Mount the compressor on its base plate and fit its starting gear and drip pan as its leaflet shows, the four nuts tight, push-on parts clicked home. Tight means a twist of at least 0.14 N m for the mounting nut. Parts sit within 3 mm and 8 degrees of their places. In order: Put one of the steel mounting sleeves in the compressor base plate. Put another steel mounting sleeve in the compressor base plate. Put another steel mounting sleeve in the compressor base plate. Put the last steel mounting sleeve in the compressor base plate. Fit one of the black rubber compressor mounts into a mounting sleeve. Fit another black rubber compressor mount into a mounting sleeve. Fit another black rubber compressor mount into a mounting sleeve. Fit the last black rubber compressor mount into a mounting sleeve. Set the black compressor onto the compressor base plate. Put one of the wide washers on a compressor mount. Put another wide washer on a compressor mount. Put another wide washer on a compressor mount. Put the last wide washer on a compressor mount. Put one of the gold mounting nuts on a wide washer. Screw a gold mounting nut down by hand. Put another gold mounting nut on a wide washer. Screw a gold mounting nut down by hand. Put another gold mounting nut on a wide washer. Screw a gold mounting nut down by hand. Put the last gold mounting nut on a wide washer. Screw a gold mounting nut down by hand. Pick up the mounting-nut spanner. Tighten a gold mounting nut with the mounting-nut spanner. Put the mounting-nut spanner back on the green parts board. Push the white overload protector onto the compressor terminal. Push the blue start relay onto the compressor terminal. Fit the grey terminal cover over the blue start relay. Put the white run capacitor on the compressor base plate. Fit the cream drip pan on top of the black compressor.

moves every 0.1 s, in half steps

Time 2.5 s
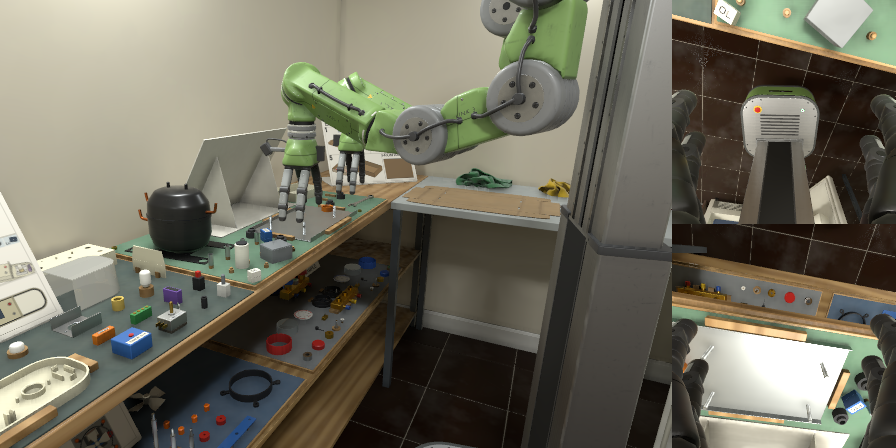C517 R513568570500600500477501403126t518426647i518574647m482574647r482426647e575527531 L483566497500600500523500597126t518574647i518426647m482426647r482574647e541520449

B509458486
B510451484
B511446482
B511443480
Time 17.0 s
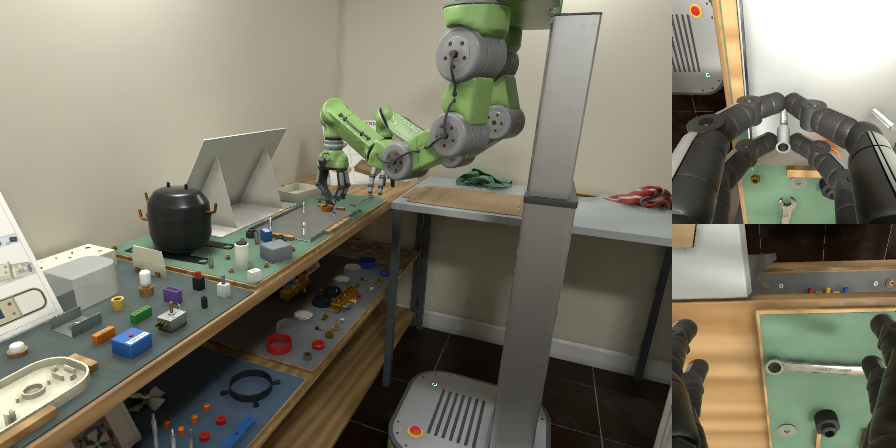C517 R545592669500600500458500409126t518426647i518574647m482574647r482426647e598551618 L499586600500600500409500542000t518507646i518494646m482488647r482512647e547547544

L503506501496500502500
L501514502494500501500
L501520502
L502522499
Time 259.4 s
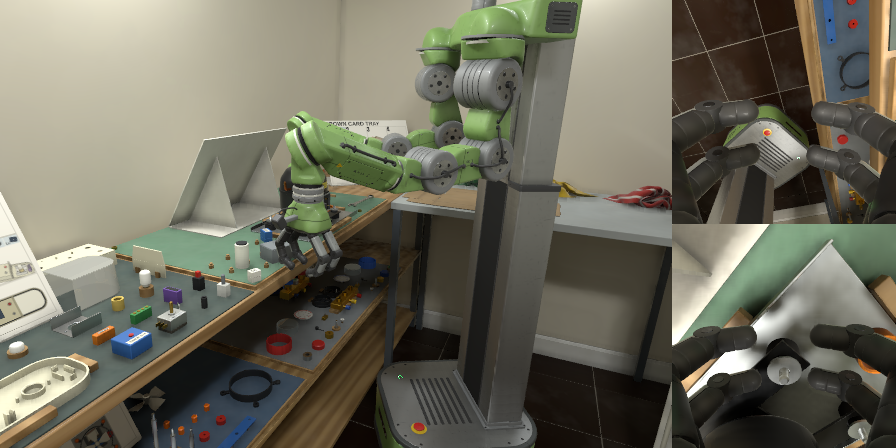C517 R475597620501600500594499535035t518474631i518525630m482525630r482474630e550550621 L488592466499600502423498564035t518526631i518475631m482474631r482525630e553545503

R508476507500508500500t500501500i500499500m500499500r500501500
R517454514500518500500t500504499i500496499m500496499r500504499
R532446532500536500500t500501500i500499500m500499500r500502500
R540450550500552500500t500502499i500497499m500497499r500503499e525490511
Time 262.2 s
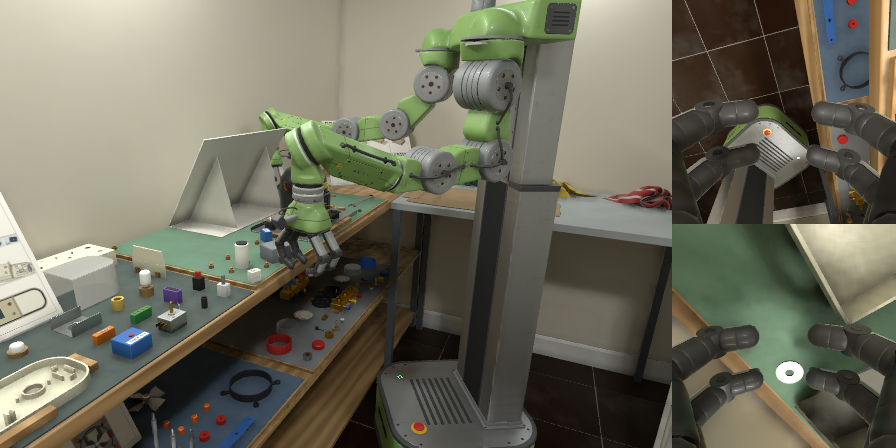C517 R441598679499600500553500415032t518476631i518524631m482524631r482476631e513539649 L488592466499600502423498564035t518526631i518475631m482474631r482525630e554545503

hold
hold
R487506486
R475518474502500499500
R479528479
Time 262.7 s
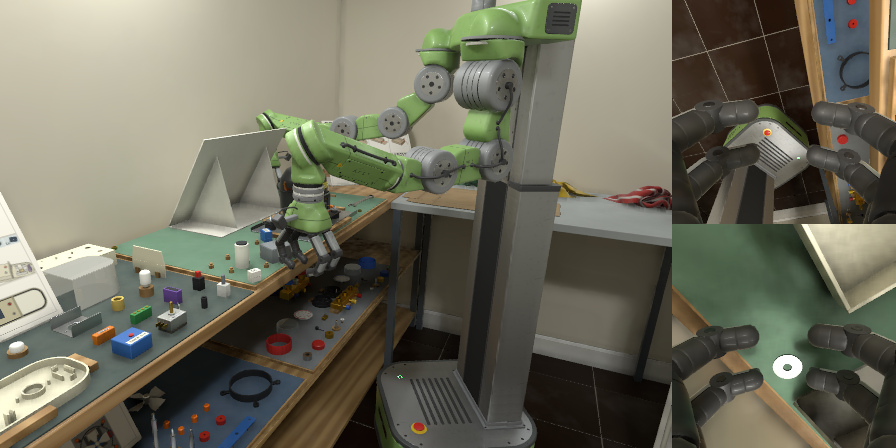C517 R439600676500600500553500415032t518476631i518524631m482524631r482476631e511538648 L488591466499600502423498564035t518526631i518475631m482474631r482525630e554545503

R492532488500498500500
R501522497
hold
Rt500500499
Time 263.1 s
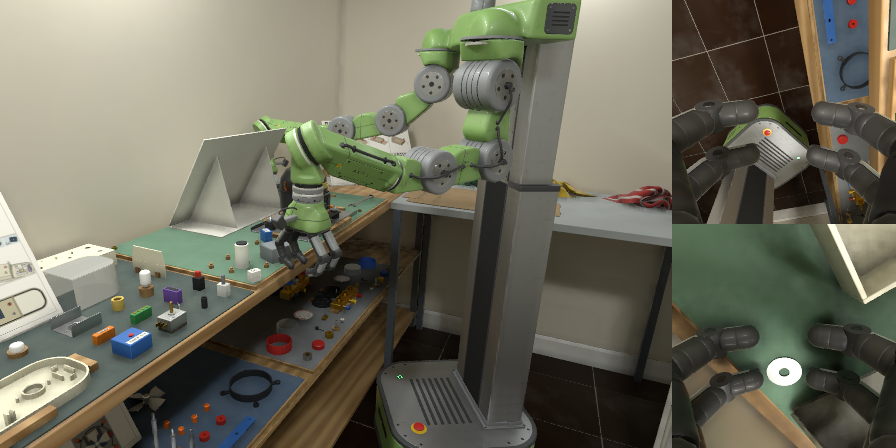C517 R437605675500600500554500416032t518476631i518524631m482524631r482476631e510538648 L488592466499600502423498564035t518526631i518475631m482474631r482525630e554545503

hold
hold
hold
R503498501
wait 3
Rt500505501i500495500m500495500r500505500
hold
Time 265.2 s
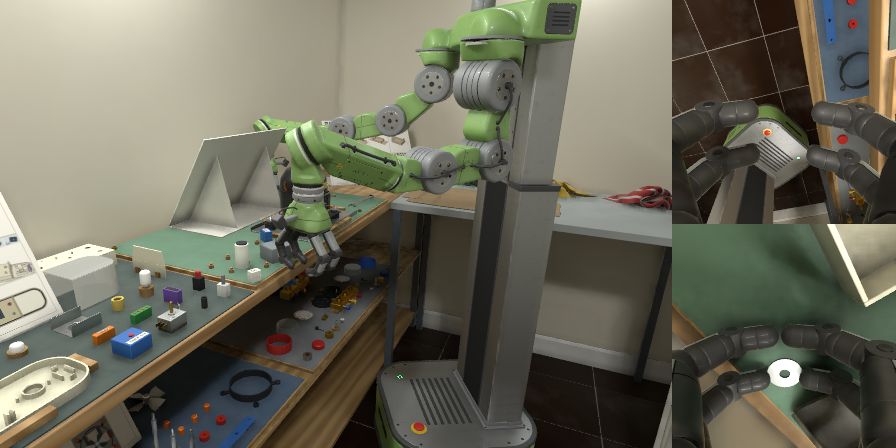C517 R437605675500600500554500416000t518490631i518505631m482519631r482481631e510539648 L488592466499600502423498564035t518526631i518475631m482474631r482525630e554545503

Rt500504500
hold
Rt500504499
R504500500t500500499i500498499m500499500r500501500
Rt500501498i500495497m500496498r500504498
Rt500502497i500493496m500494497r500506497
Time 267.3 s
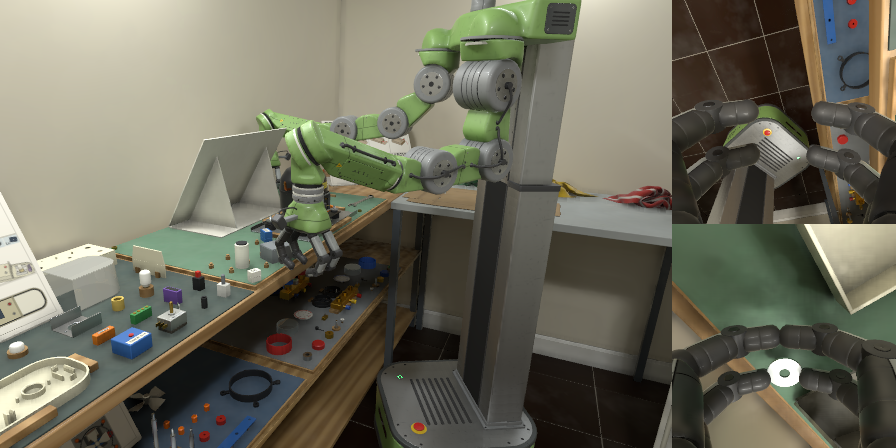C517 R440598678500600500554500416000t518491630i518504630m482519631r482482631e512539649 L488592466499600502423498564035t518526631i518475631m482474631r482525630e554545503

R522468519
R515480513
hold
hold
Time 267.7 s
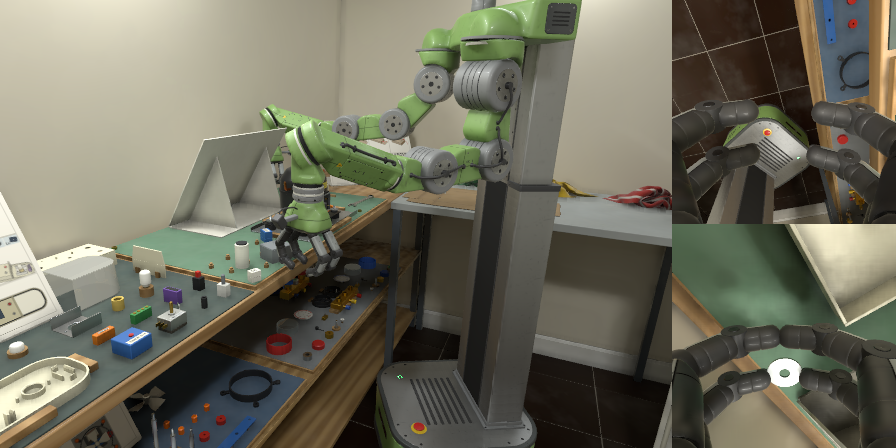C517 R442595680500600500554500416000t518491630i518504630m482519631r482482631e513538650 L488592466499600502423498564035t518526631i518475631m482474631r482525630e554545503

hold
hold
R504494498 L502496499
R504486498e497486499 L502486499e497488499
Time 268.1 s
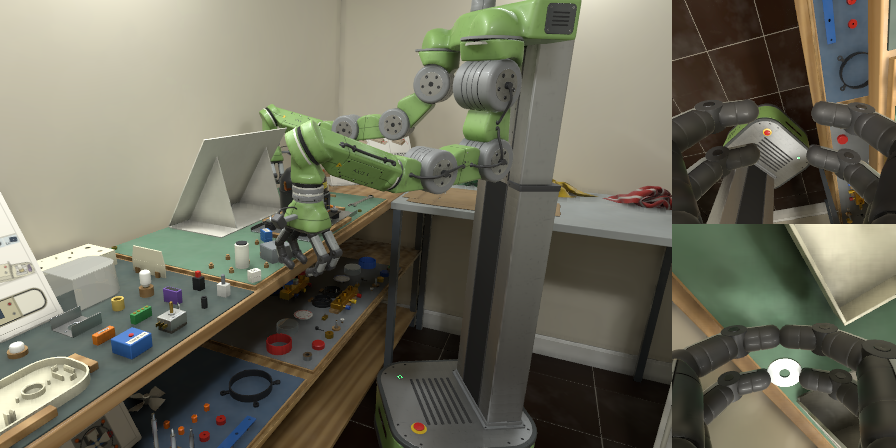C517 R442595680500600500554500416000t518491630i518504630m482519631r482482631e513538650 L488591466499600502423498564035t518526631i518475631m482474631r482525630e554545503

R502474499e497472499 L502474499e497474499
R502460499e497460499 L504462500e497464499
R504452498e497456499 L504454500e497456499
R504442498e497450499 L502444499e497448497
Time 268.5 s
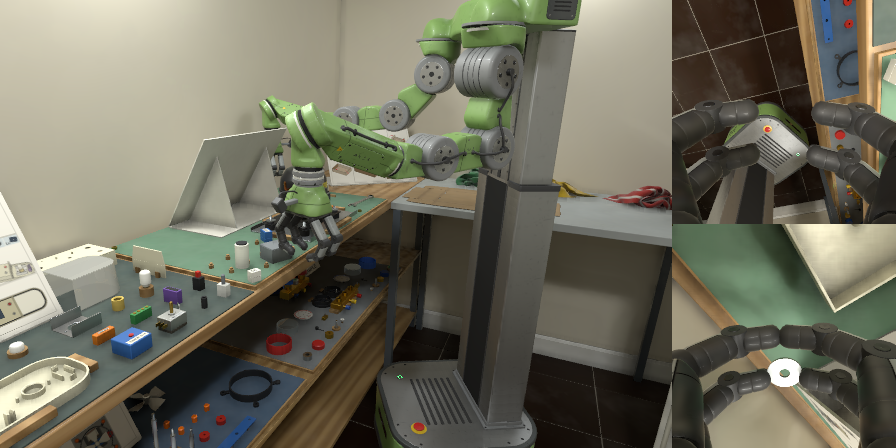C517 R442586680500600500554500416000t518491630i518504630m482519631r482482631e513531650 L488582466499600502423498564035t518526631i518475631m482474631r482525630e554538503

R504444498e496448502 L502446499e495450498
R502450499e496450502 L502452499e497454499
R502456499e496454502 L502456499e497456499
R502456499e498456501 L502456499e497456499
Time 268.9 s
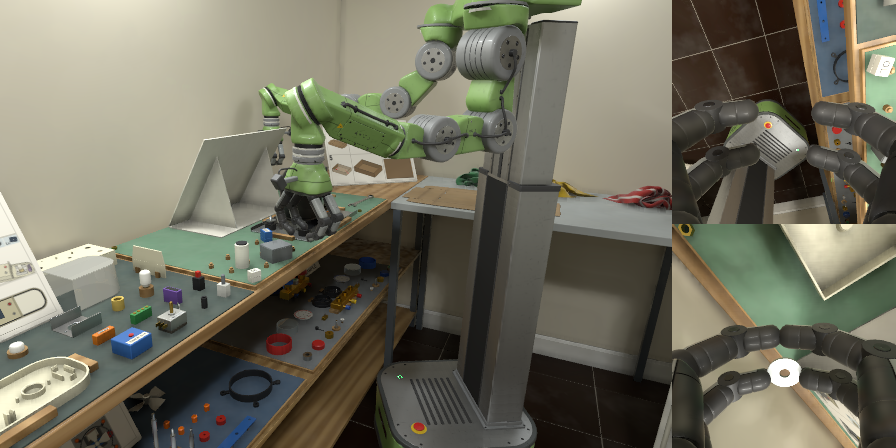C517 R442576680500600500554500416000t518491630i518504630m482519631r482482631e513521650 L488572466499600502423498564035t518526631i518475631m482474631r482525630e553528503

R504454498e498456501 L503456501e497456499
R504456498e498456501 L503458501e497458499
R504456500e498456501 L502458499e497458499
R503456501e496454502 L502456499e497458499
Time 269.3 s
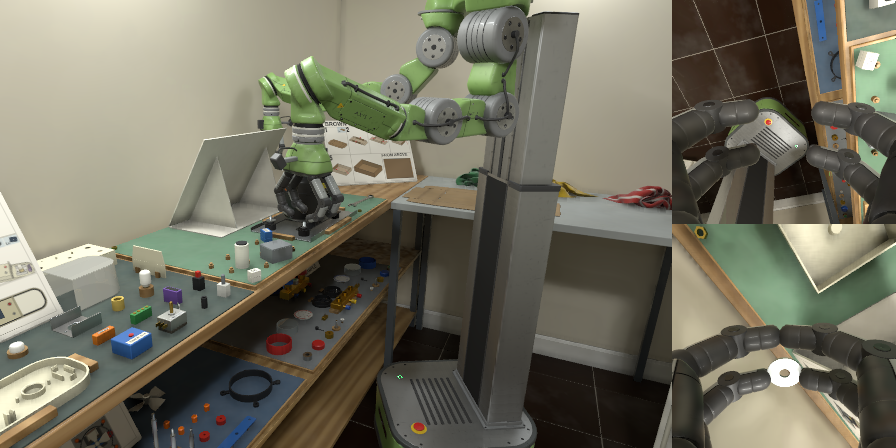C517 R442567680500600500554500416000t518491630i518504630m482519631r482482631e513512650 L488563466499600502423498564035t518526631i518475631m482474631r482525630e553519503

R502456499e496454500 L504456498e497458499
R504456498e497456499 L502456499e497458499
R504456498e497456499 L502458499e497458499
R504460498e497458499 L503462501e497460499
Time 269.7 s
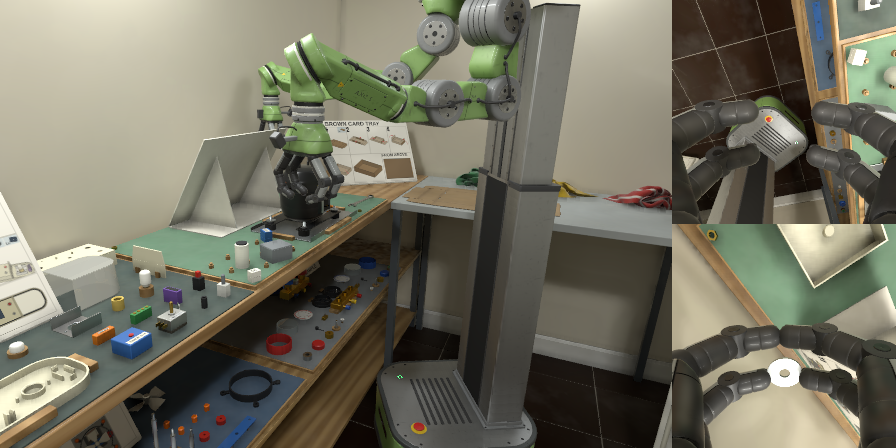C517 R442558680500600500554500416000t518491630i518504630m482519631r482482631e513502650 L488554466499600502423498564035t518526631i518475631m482474631r482525630e553509503

R504470498e497462499 L504472500e498466501
R504482498e497476499 L504484498e497480499
R502494499 L502494499
hold
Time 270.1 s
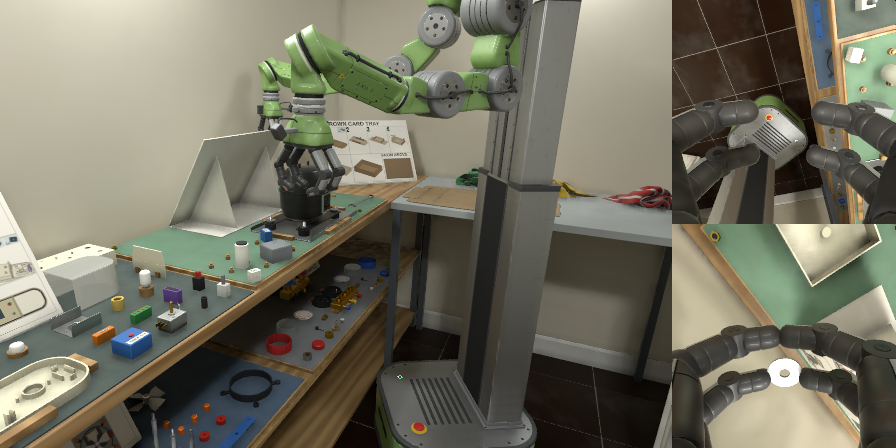C517 R442555680500600500554500416000t518491630i518504630m482519631r482482631e513498650 L488551466499600502423498564035t518526631i518475631m482474631r482525630e554505503

hold
hold
hold
hold
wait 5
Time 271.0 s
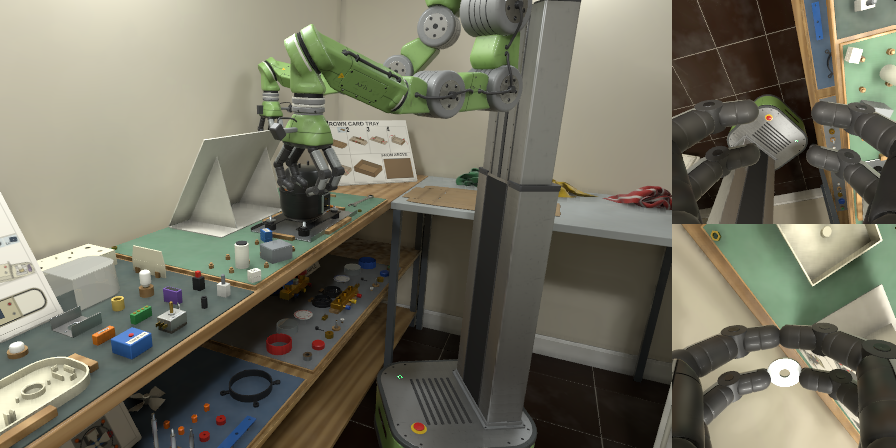C517 R442555680500600500554500416000t518491630i518504630m482519631r482482631e513498650 L488551466499600502423498564035t518526631i518475631m482474631r482525630e554505503

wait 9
Rt500501499
hold
hold
hold
hold
R504468498
R504436498
R504412498
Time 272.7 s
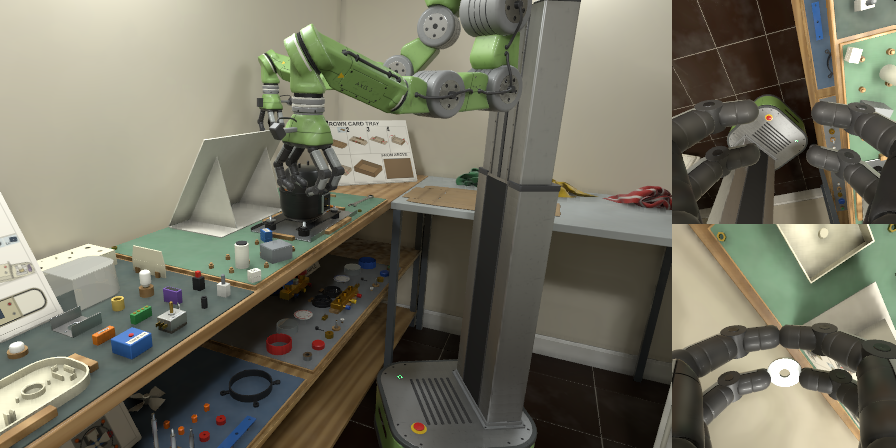C517 R442547680500600500554500416000t518491630i518504630m482519631r482482630e513495650 L488551466499600502423498564035t518526631i518475631m482474631r482525630e554505503

R506404493500502500500
R509414472500512500500
R516436442499524498500
R522464413499536498500
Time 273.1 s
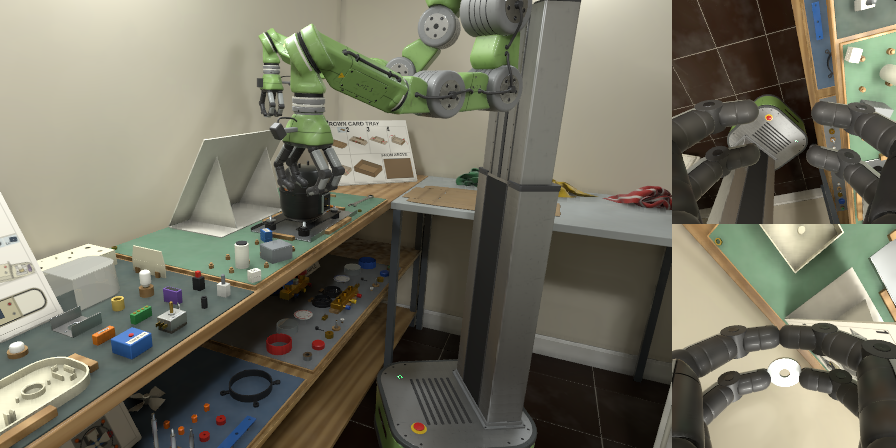C517 R444531672499600500543501410000t518491630i518504630m482519631r482482630e514489647 L488551466499600502423498564035t518526631i518475631m482474631r482525630e554505503

R527482394499544498500
R532496385499546498500
R533500384499544498500
R535506388499542498500
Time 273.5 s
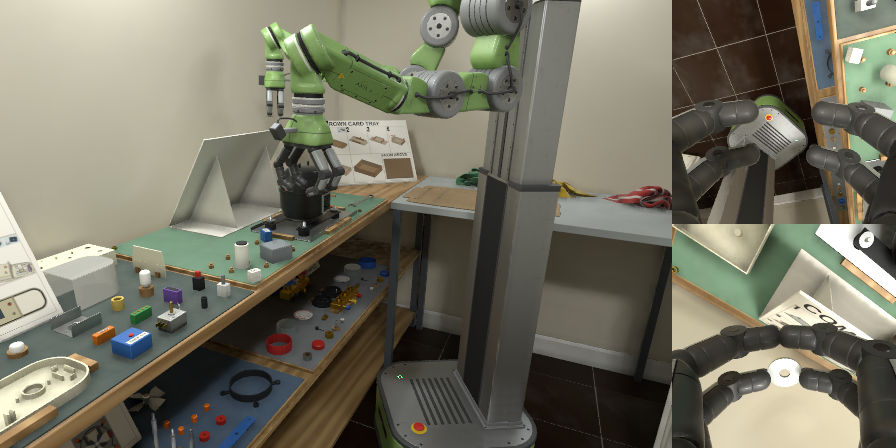C517 R450530649499600501513501401000t518491630i518504630m482519631r482482630e520494635 L488551466499600502423498564035t518526631i518475631m482474631r482525630e554505503

R538508389497540497500
R538510391497536497500
R541512392499534498500
R543512391499534498500
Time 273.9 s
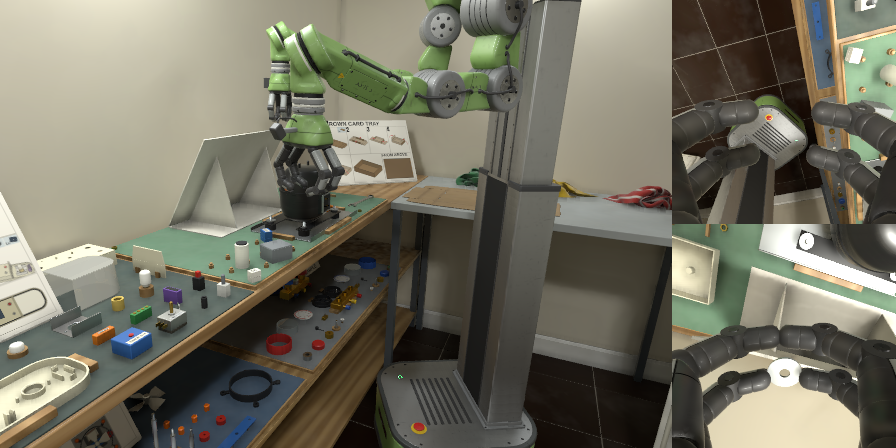C517 R458532626499600501486501401000t518491630i518504630m482519631r482482630e529498624 L488551466499600502423498564035t518526631i518475631m482474631r482525630e554505503

R543514391499532498500
R541516392497530499500
R542518393497530499500
R542520393497532499500e532498464 Le497502499
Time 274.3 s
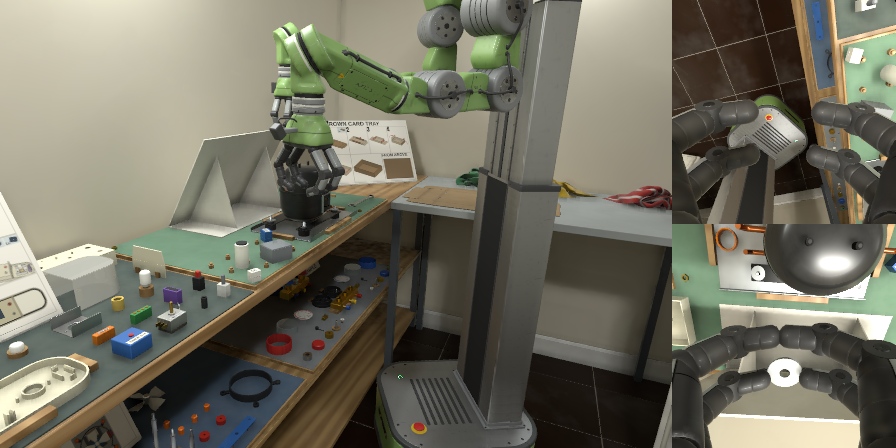C517 R466536603499600501464500407000t518491630i518504630m482519631r482482631e537501616 L488551466499600502423498564035t518526631i518475631m482474631r482525630e553505503

R542522393499534498500e526500466
R543526395497534499500e522508466
R542530398497534499500e518516468
R539530397498536501500e514514467
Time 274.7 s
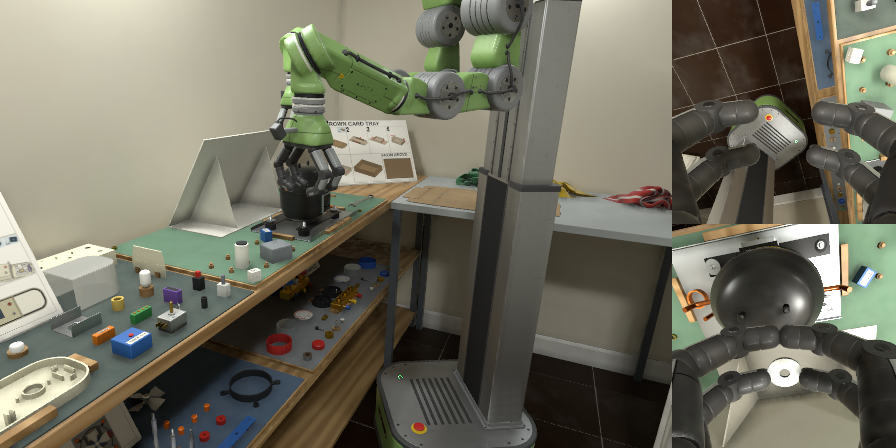C517 R474541580500600500442500418000t518491630i518504630m482519631r482482631e542502609 L488551466499600502423498564035t518526631i518475631m482474631r482525630e553505503

R538536400498536501500e510518465 Le497500499
R536538400497536499500
R535538407497536499500
R528532426498530501500
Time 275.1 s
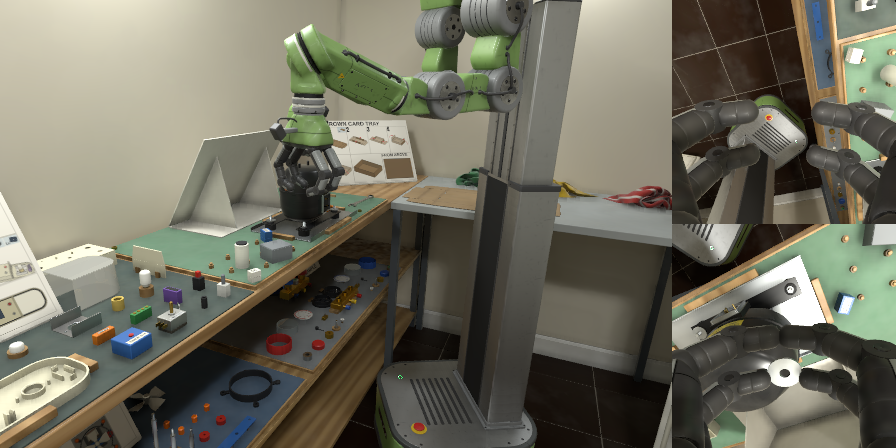C517 R482550559500600501423501436000t518491630i518504630m482519631r482482631e544507601 L488551466499600502423498564035t518526631i518475631m482474631r482525630e553506503

R521524449498522501500
R511512475498512501500
hold
hold
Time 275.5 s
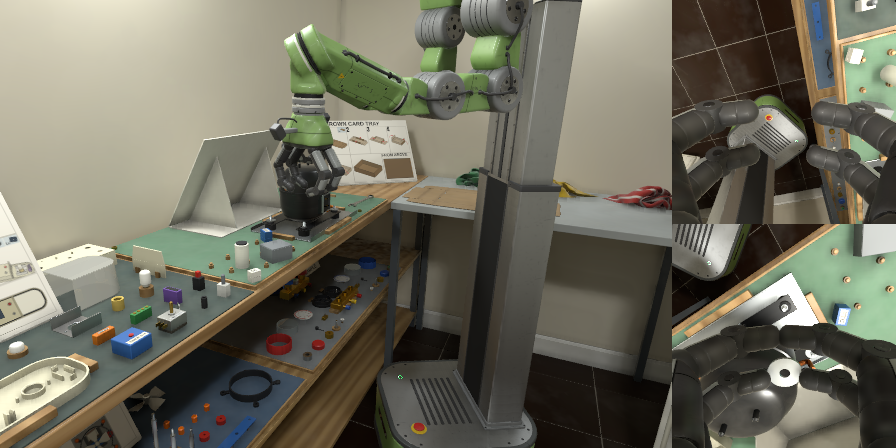C517 R483552554500600500418500442000t518491630i518504630m482519631r482482631e544510598 L488551466499600502423497564035t518526631i518475631m482474631r482525630e553506503

R502498504
hold
hold
L503498501
hold
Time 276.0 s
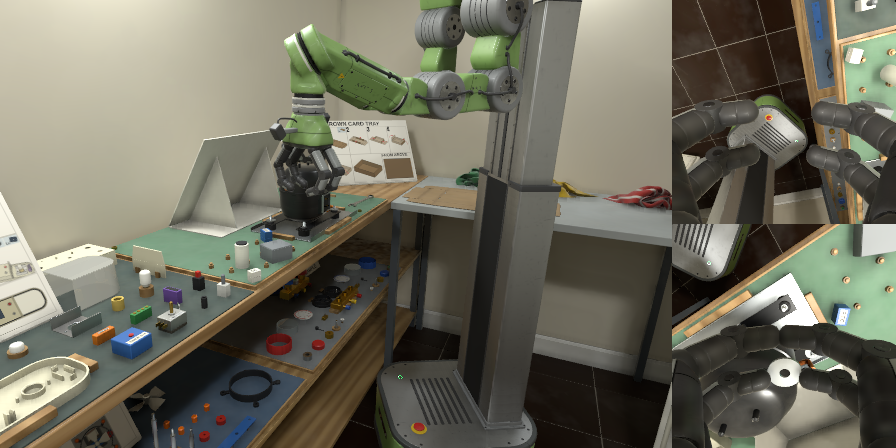C517 R483552554500600500419500442000t518491630i518504630m482519631r482482631e544510598 L488551465499600502423497564035t518526631i518475631m482474631r482525630e553506503

hold
Rt500502500i500497499
R502502504 L502502504
R502512504t500502499e498510501 L502510504e498508501
R501524502e498524501 L503524501e497522499
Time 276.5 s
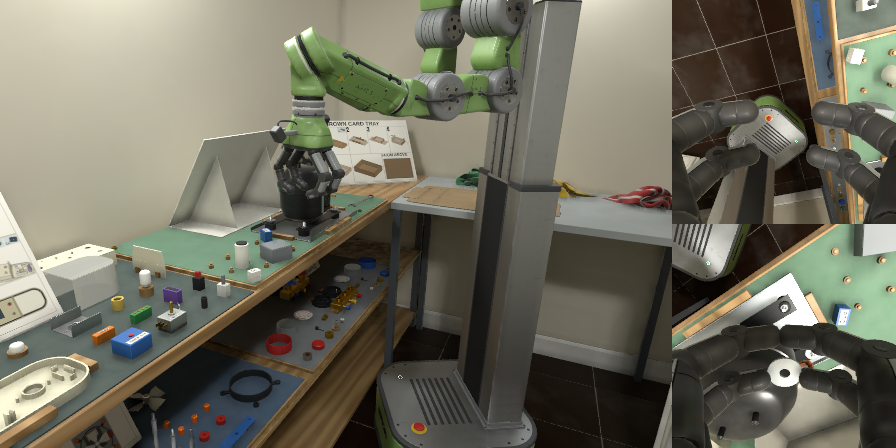C517 R483554554500600500418500442000t518491630i518504630m482519631r482482631e544511598 L488553466499600502423498564035t518526631i518475631m482474631r482525630e553506503

R501538502e498536501 L503536501e497536499
R501548502t500501499i500498498e500546500 L501546502e500546500
R502552504e500550500 L502552504e500550500
R503550503e500550500 L502550504e500550500
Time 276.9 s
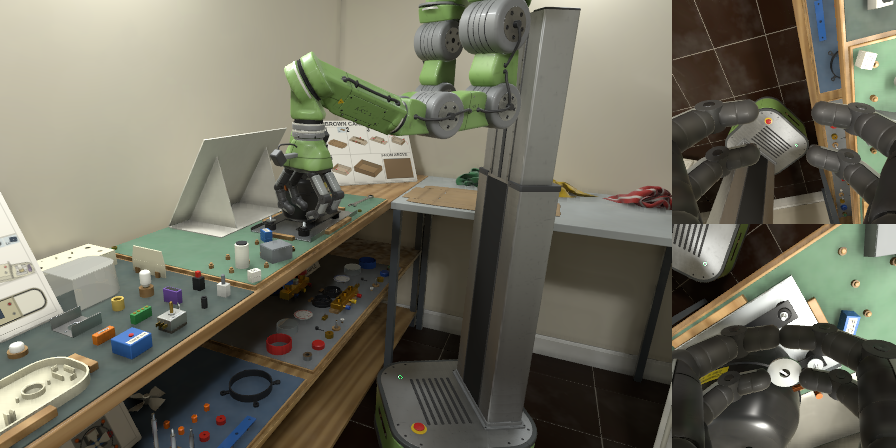C517 R483565554500600500419500442000t518491630i518504630m482519631r482482631e544520598 L488564466499600502423498564035t518526631i518475631m482474631r482525630e554515503

R503548503e500548500 L503546503e497548499
R503544501e497546499 L503542501e497546499
R501544502e497546499 L503546501e497546499
R501542502e497544499 L501542502e497544499
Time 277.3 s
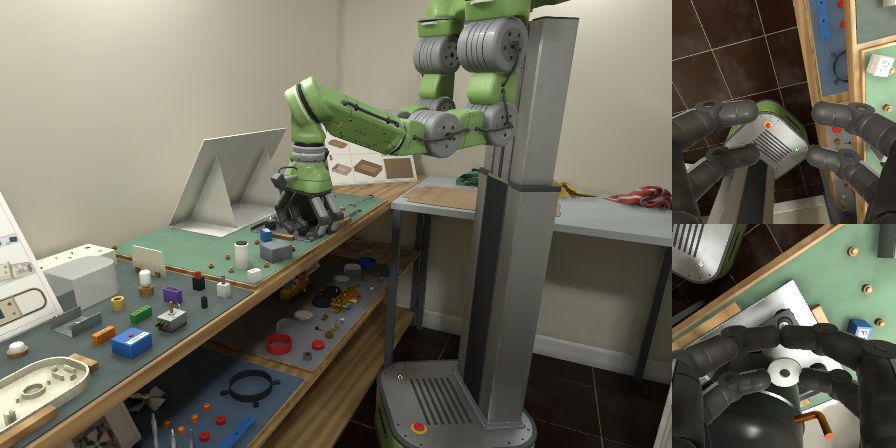C517 R483575554500600500419500442000t518491630i518504630m482519631r482482631e544530598 L488574465499600502423497564035t518526631i518475631m482474631r482525630e554525503

R502542504e498544501 L502540504e497544499
R503542503e498544501 L502540504e497544499
R503542503e497544499 L503542503e497544499
R503542501e497544499 L503544501e497544499
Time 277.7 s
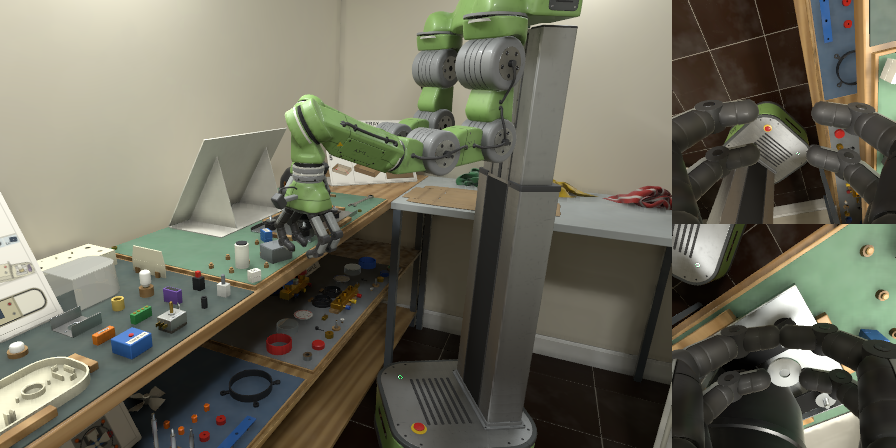C517 R483584554500600500419500442000t518491630i518504630m482519631r482482631e544540598 L488583466499600502423497564035t518526631i518475631m482474631r482525630e554535503

R501542502e497544499 L503542501e497544499
R501538502e497540499 L501536502e497540499
R501526502e497532499 L501526502e497532499
R501514502e497520499 L502514504e497520499
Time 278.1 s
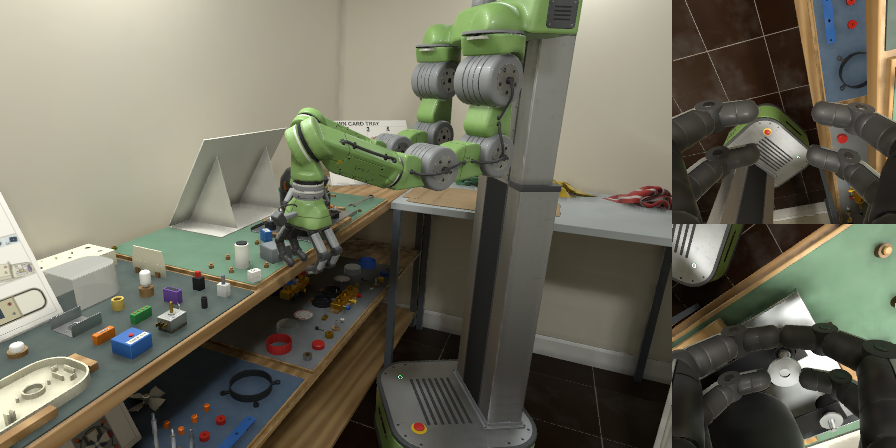C517 R483591554500600500418500442000t518491630i518504630m482519631r482482631e544548598 L488590465499600502423497564035t518526631i518475631m482474631r482525630e554543503

hold
hold
hold
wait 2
R502502504
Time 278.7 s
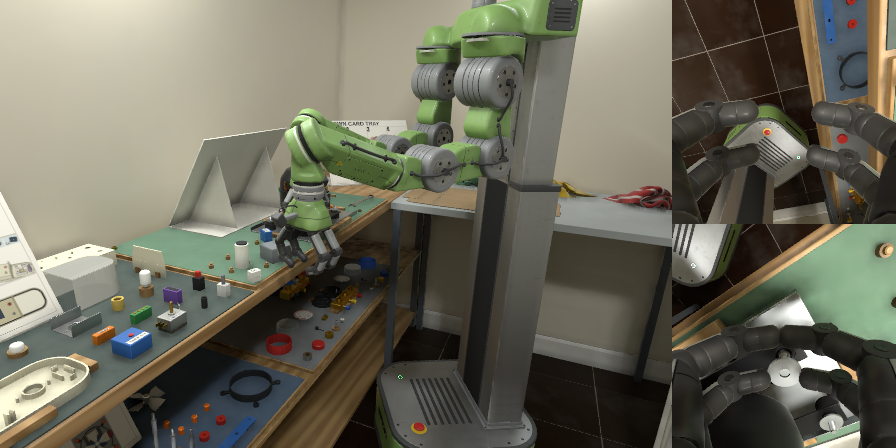C517 R483591554500600500419500442000t518491630i518504630m482519631r482482631e544549598 L488591466499600502423497564035t518526631i518475631m482474631r482525630e554544503

R502504504
hold
hold
hold
R502506504497500499500
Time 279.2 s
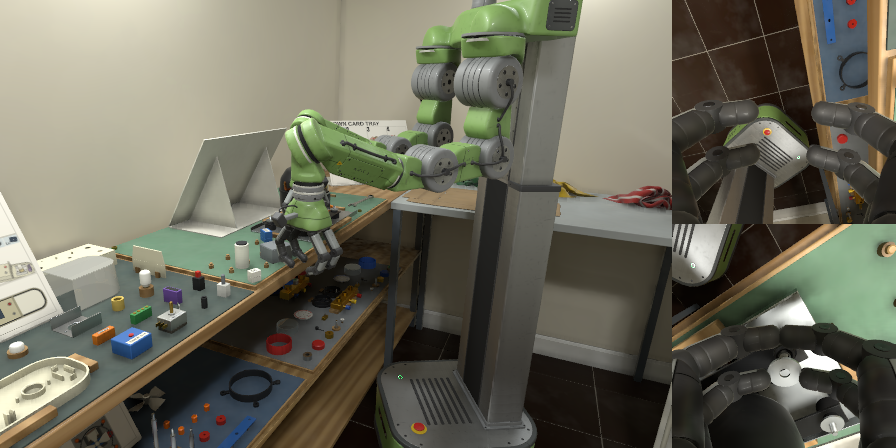C517 R483592554500600500419500442000t518491630i518504630m482519631r482482631e544549598 L488591466499600502423497564035t518526631i518475631m482474631r482525630e554544503

R502512505
R502516505497500499500
R503516503
R503516503
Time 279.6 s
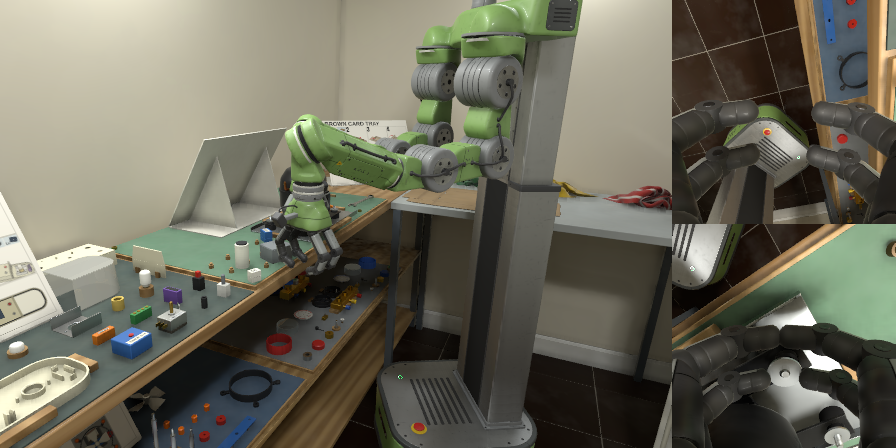C517 R483596555501600498419500442000t518491630i518504630m482519631r482482630e544551599 L488591466499600502423497564035t518526631i518475631m482474631r482525630e554544503

R501514502
R501508502
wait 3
Rt500501499i500499499
Rt500495500i500506500m500500499r500500499
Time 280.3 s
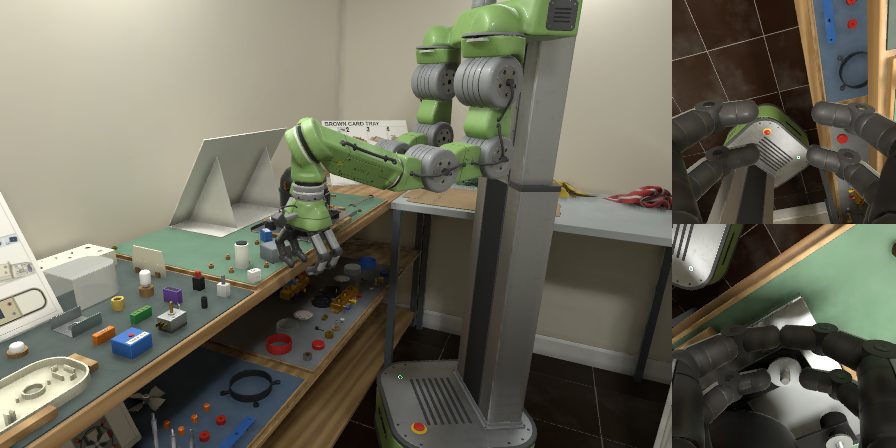C517 R483597555501600498419500442000t518491630i518504630m482519631r482482630e544553599 L488591466499600502423497564035t518526631i518475631m482474631r482525630e554544503

Rt500487501i500516501m500504500r500495500
Rt500484502i500520501m500507500r500493500
hold
hold
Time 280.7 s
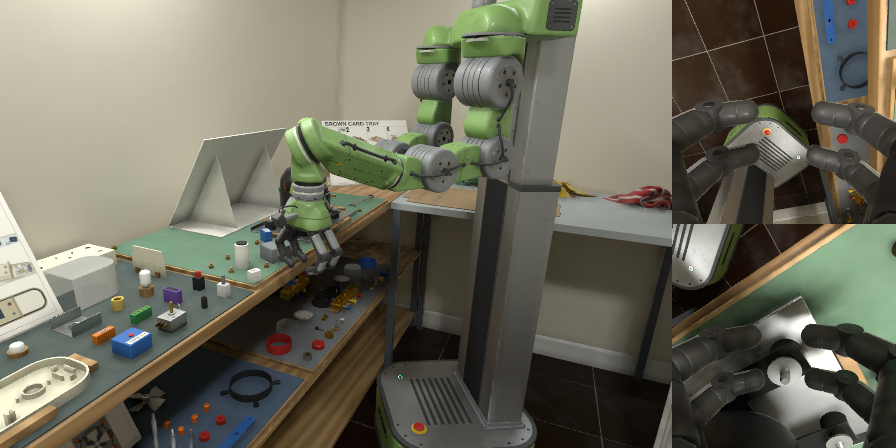C517 R483597555501600498419500442030t518476632i518522631m482524631r482476630e544553599 L488591466499600502423497564035t518526631i518475631m482474631r482525630e554544503

Rt500498499
hold
Rt500500499
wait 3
R503488501
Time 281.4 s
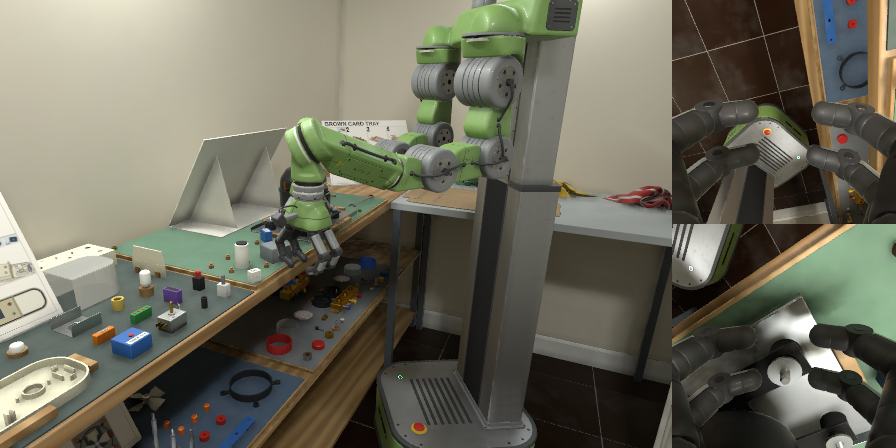C517 R483597555501600498419500442035t518474631i518525631m482526631r482475631e544553599 L488591466499600502423497564035t518526631i518475631m482474631r482525630e554544503

R503478501
R503474501
R502478504
hold
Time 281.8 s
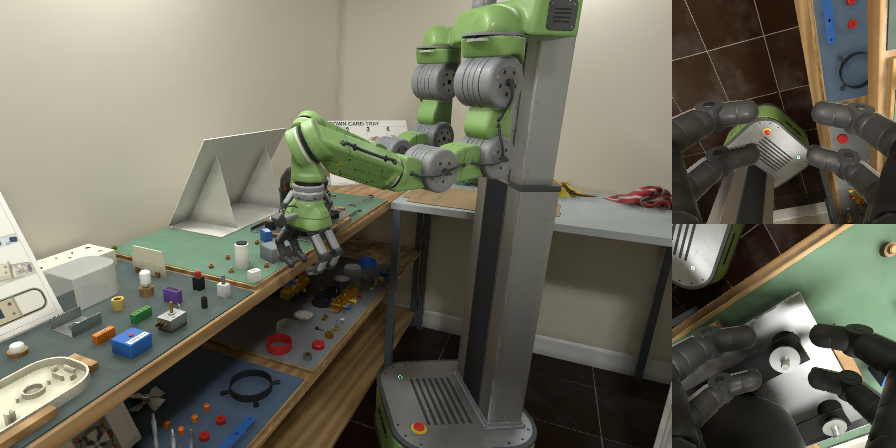C517 R483592555501600498419500442035t518474631i518525631m482526631r482475631e544550599 L488591466499600502423497564035t518526631i518475631m482474631r482525630e554544503

R501496502
hold
R503498501
hold
R503492503 L503490501
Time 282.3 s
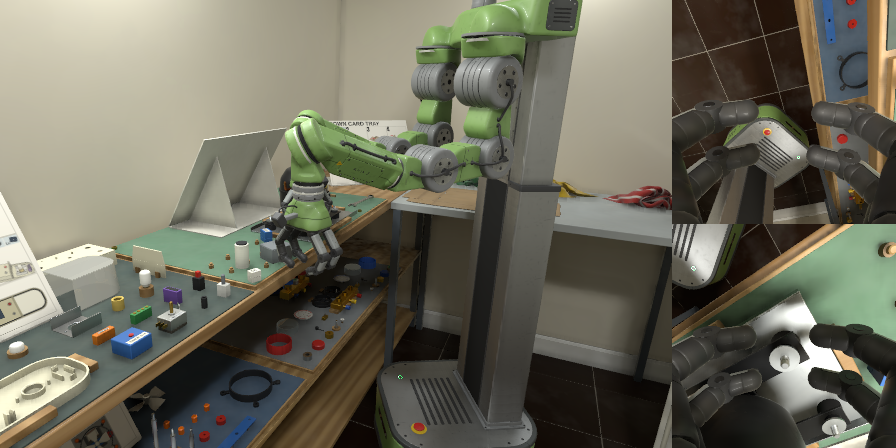C517 R483592555501600498419500442035t518474631i518525631m482526631r482475631e544550599 L488591466499600502423497564035t518526631i518475631m482474631r482525630e554544503

R502480504e500480500 L503480501e497482499
R501468502e498464501 L501466502e497468499
R501456502e497454499 L501454502e497456499
R503448503e497450499 L503446503e497450499
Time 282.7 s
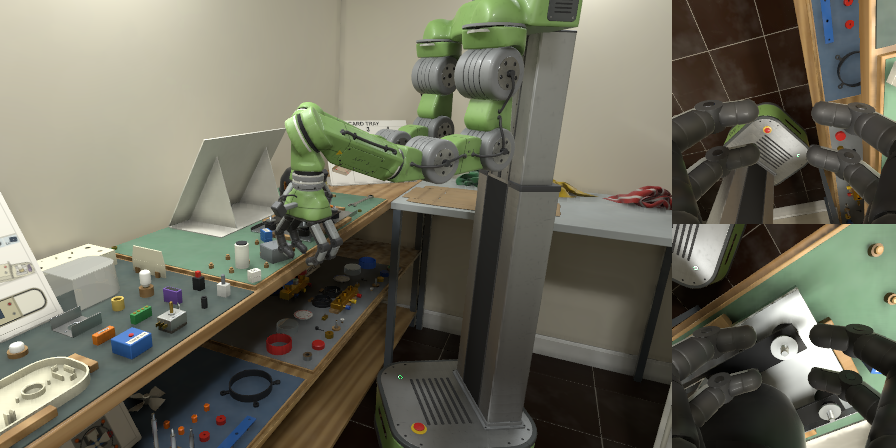C517 R483586555501600498419500442035t518474631i518525631m482526631r482475631e544544599 L488584466499600502423497564035t518526631i518475631m482474631r482525630e553538503

R503438501e497446499 L503438503e497444499
R501442502e497448499 L501442502e497446499
R501450502e497452499 L501450502e497452499
R502456504e500456500 L501456502e497456499
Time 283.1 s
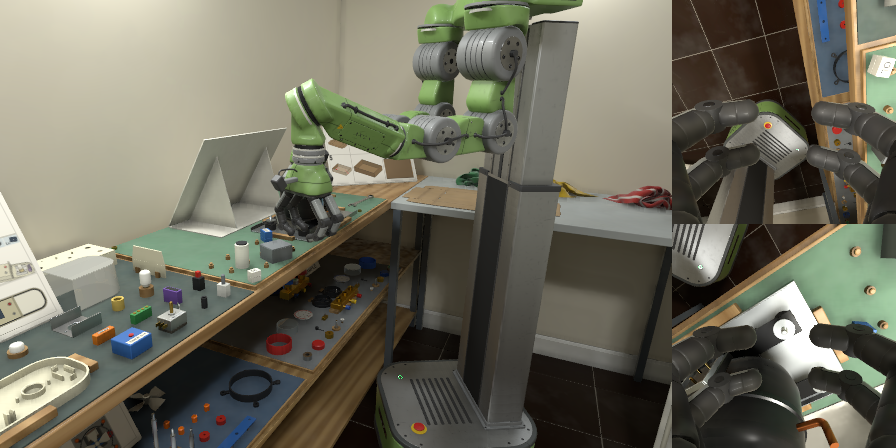C517 R483574555501600498419500442035t518474631i518525631m482526631r482475631e544532598 L488572466499600502423497564035t518526631i518475631m482474631r482525630e553527503

R502454504e500456500 L503454501e497456499
R503454503e500456500 L503454503e497456499
R503454501e497456499 L503454503e497456499
R503456501e497456499 L502454504e497456499
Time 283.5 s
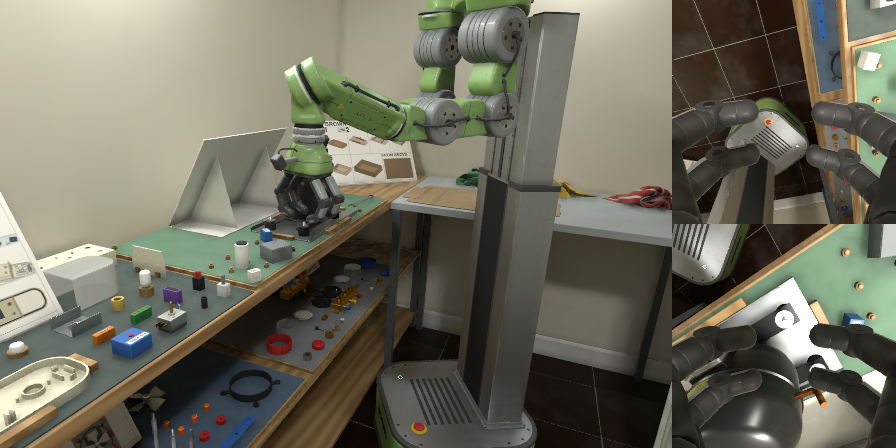C517 R483565555501600498419500442035t518474631i518525631m482526631r482475631e544523599 L488563466499600502423498564035t518526631i518475631m482474631r482525630e553518503

R501456502e497456499 L501454502e497456499
R502456504e498456501 L501456502e497458499
R502460504e500460500 L503460503e497460499
R501468502e500466500 L503468503e500464500
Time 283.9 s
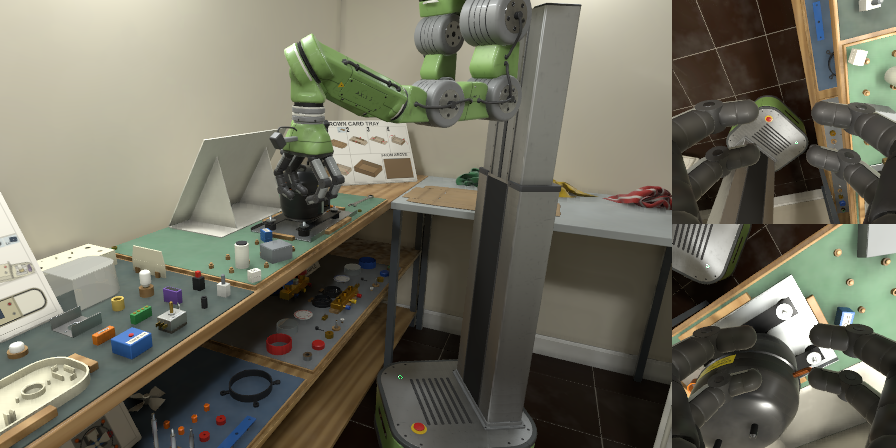C517 R483556555501600498419500442035t518474631i518525631m482526631r482475631e544514599 L488554466499600502423497564035t518526631i518475631m482474631r482525630e553508503

R503482501e500478500 L502482504e500478500
L501492502
hold
hold
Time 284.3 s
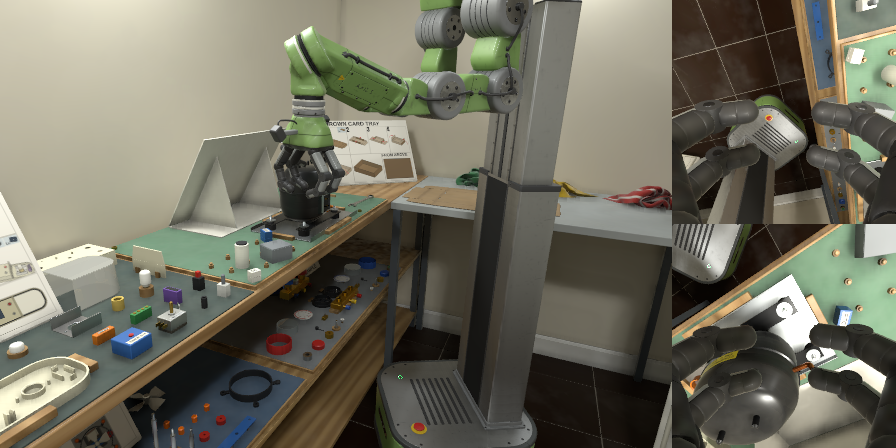C517 R483554555501600498419500442035t518474631i518525631m482526631r482475631e544511599 L488552466499600502423497564035t518526631i518475631m482474631r482525630e553506503

hold
hold
R494486527500496500500
R484472553501494502500
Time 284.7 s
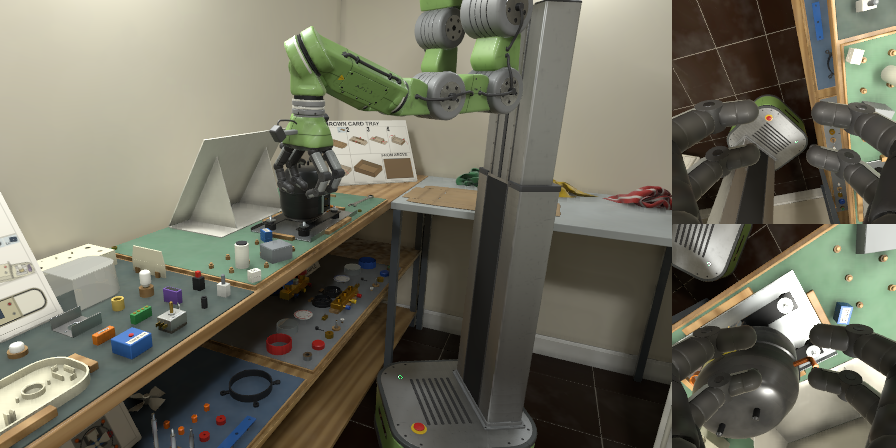C517 R482552558501600498420500441035t518474631i518525631m482526631r482475631e544511599 L488552465499600502423497564035t518526631i518475631m482474631r482525630e554506503

R474464578501490502500
R469462593503488501500
R466462601503488501500
R465462601503490501500
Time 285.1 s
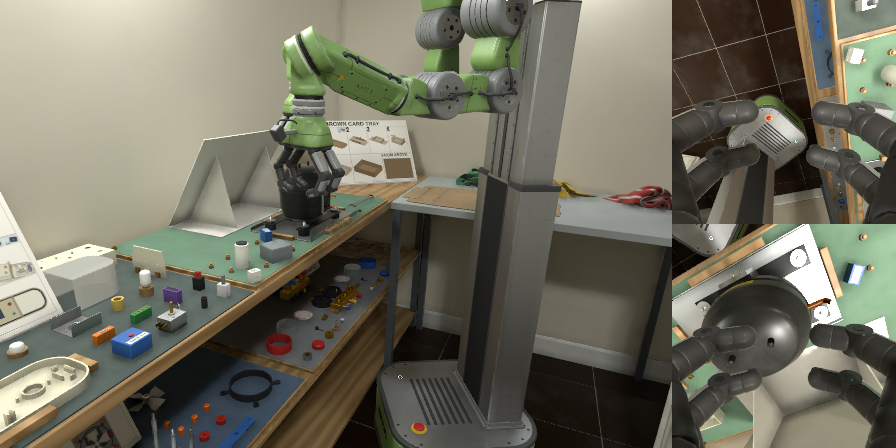C517 R475544577499600499425499434035t518474631i518525631m482526631r482475631e543506606 L488552466499600502423497564035t518526631i518475631m482474631r482525630e553506503

R465466603503490501500
R465468603502492499500
R468472604502492499500
R466474605503494501500e478470534
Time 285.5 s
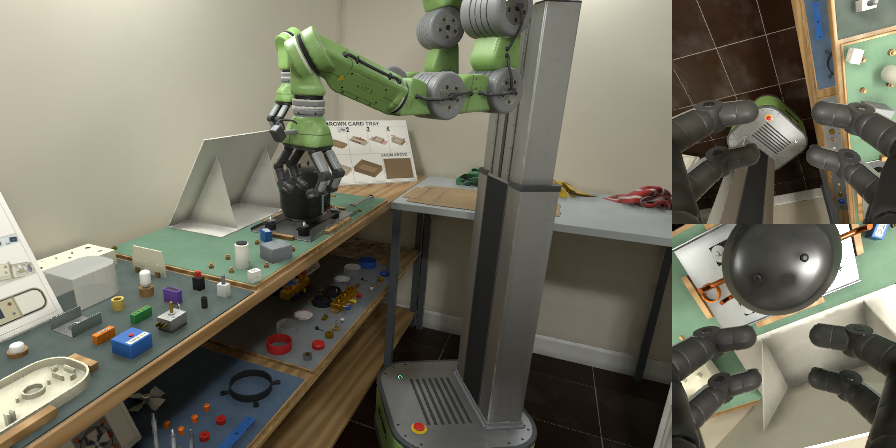C517 R467538599500600500429500430035t518474631i518525631m482526631r482475631e540500613 L488552466499600502423497564035t518526631i518475631m482474631r482525630e553506503

R467478607503494501500e478470534 Le498498501
R467480607
R469484606500496500500
R469484606500496500500
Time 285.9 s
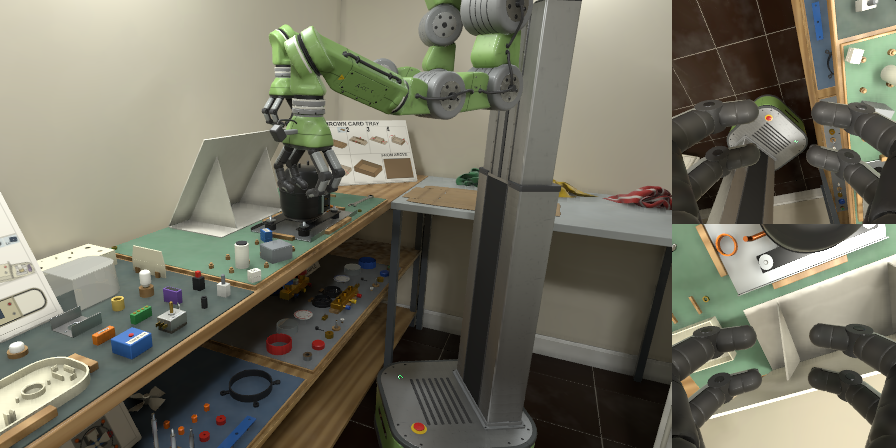C517 R460535621500600499431500427035t518474631i518525631m482526631r482475631e535494621 L488552466499600502423497564035t518526631i518475631m482474631r482525630e554505503

R470486608500494500500
R472488609501494502500
R474492608501492502500
R479494608501490502500
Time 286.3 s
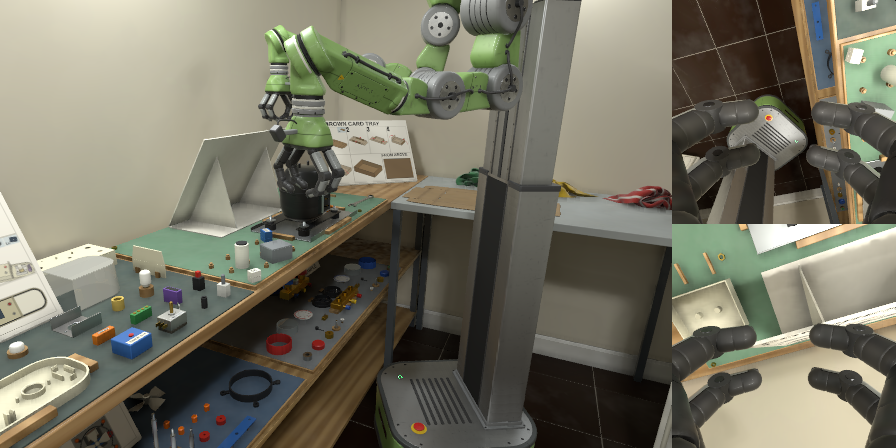C517 R454533644500600499436499424035t518474631i518525631m482526631r482475631e528490630 L488552466499600502423497564035t518526631i518475631m482474631r482525630e554505503

R482498611501490502500
R487502611503488501500
R493506611503484501500
R498510602501480502500
